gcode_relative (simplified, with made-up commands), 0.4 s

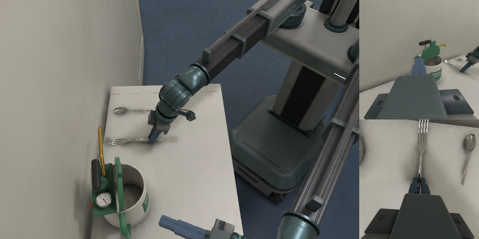R 771 -207 864, 25 -25 -93, -71 -70 0, 9. L 970 70 1070, 35 -93 -7, -94 -35 1, 0. Camera 1083 220 1701, -42 -40 -81, -68 73 0

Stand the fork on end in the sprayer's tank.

T1 G91 G1 X-15.2 Y14.4 Z18.8 A-11.2 B-3.5 C4.5 S0.0
T2 G91 G1 X0.5 Y0.0 Z-0.6
